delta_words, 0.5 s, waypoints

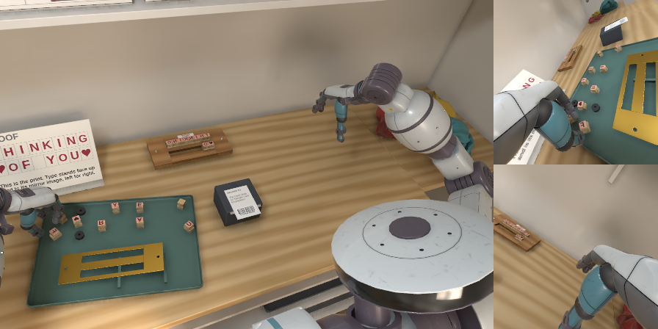R 356 772 950, 0 100 0, -39 0 92, 119, tips 21 -14 152, 30 130 154, 6 130 155. L -434 950 616, 0 100 0, -52 1 -86, 16, tips 21 -33 153, 23 -84 155, 9 -54 93. Base. Camera 1018, 9 72 69, 99 -12 0

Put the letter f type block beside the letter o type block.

R right 0 L right 7 down 24 away 5 cw 1 close 1t500499500m500500500 B500500500
